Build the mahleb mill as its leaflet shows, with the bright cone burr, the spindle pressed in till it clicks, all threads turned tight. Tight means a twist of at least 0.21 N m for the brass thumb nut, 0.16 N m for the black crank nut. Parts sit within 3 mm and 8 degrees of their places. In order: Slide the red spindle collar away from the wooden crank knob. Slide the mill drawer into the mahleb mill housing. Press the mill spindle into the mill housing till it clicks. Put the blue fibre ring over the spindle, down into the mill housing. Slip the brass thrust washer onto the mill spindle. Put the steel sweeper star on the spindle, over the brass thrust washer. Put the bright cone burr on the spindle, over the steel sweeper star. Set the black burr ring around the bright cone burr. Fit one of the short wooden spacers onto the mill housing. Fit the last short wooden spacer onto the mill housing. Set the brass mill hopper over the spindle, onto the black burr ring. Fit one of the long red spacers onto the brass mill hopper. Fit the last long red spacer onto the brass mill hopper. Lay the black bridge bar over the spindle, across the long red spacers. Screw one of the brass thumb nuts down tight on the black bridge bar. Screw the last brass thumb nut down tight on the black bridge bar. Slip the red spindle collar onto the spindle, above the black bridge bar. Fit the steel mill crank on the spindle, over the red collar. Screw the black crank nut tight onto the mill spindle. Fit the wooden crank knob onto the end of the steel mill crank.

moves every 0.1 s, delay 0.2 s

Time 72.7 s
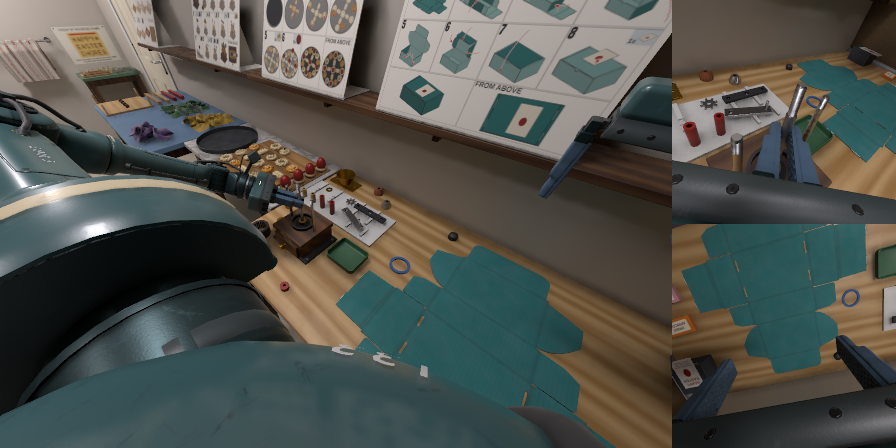C544 R578544300501600500427501569110e601501229 L475597370592538503503501400009e397528316 E544544

L500497499
L500500500500500500515
hold
hold
hold
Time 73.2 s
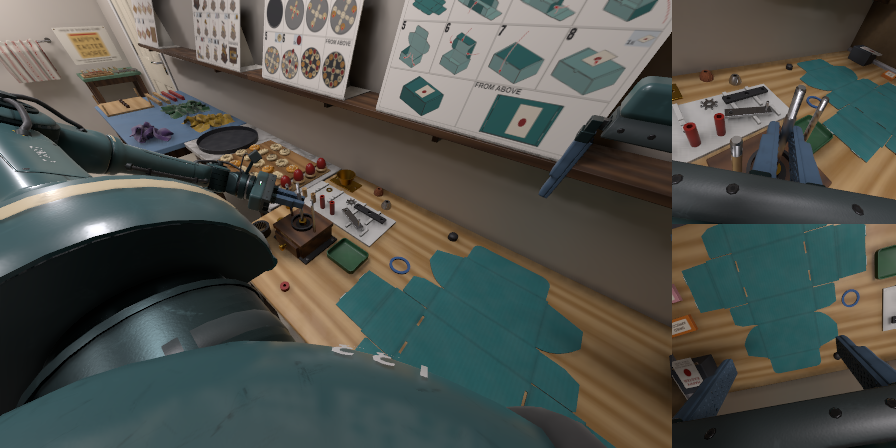C544 R578544300501600500427501569110e601501230 L475597370592538503503501400021e397528317 E544544

L498501500
L492495499
L486487499
L489473500
L496460500
